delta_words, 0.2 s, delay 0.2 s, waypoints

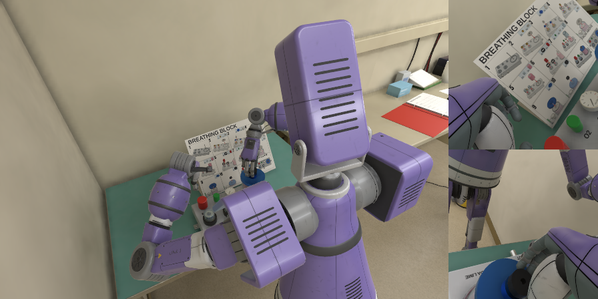R 74 714 779, 1 100 -1, -41 0 -91, 43, tips 15 18 125, 24 76 126, 6 76 125, -10 40 66. L -155 699 698, 0 100 0, 5 0 -100, 19, tips 17 -23 107, 17 -70 108, 6 -44 74, -10 -40 66. Base. Camera 910, -4 61 79, 100 7 0

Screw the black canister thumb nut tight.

R right 0 ccw 29 close 13t500506500i500493500m500494500r500500500 L up 1 tipaway 0 open 1t500501500i500499500m500500499r500500500 B500500500
